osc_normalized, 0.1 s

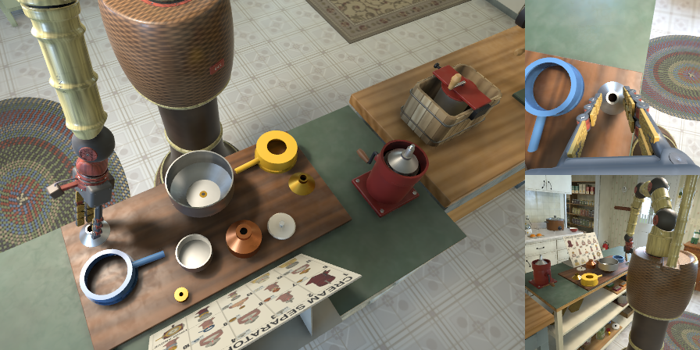R 287 -574 58, -6 -41 -91, -99 12 1, 44. Base. Camera 847 -585 907, -32 42 -85, 76 64 3

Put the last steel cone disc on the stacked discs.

[0.000, 0.000, 0.000, 0.000, 0.000, 0.000, 0.94, 0.000, 0.000, 0.000]
